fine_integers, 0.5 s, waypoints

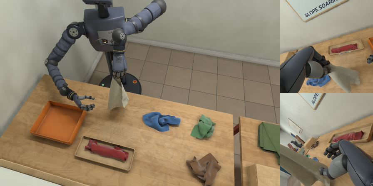R 564 -137 165, 0 99 -13, 100 0 0, 36, tips 15 22 124, 21 73 125, 4 72 126, -13 73 122, -28 75 109. L 564 57 427, 0 -15 -99, -100 0 0, 0, tips 15 -41 125, 23 -52 126, 4 -47 125, -12 -47 122, -27 -49 109. Base. Camera 1193 130 1219, -53 5 -85, 11 99 -1
56383,-13660,16531,-13048,-13042,-11488,3581,1519,2160,12404,2101,7254,12524,380,7228,12552,-1251,7282,12169,-2775,7482,10905,56447,5652,42703,21388,-21441,1612,0,1484,-4055,12523,2284,-5170,12614,379,-4713,12546,-1236,-4697,12163,-2718,-4893,10917,0,0,0

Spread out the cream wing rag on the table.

56388,-13666,16538,-13059,-13148,-11379,3612,1511,2171,12404,2058,7344,12579,383,7233,12548,-1203,7220,12129,-2843,7413,10961,56237,5657,43059,19260,-23489,1431,12,1662,-5806,11891,2041,-4012,12214,473,-4284,12359,-1234,-4752,12158,-2712,-4889,10917,-103,0,8
